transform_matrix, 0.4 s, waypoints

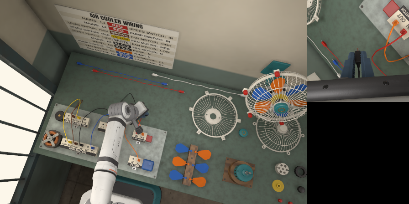R 583 -19 159, 24 -36 -90, -69 58 -42, 11. Base. Camera 355 -116 1255, 26 6 -96, 24 -97 0
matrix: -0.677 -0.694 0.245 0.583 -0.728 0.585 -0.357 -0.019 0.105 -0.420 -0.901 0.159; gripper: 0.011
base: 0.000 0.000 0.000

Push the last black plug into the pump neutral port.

matrix: -0.677 -0.694 0.246 0.582 -0.728 0.585 -0.357 -0.019 0.104 -0.421 -0.901 0.159; gripper: 0.000
base: -0.082 0.000 0.000
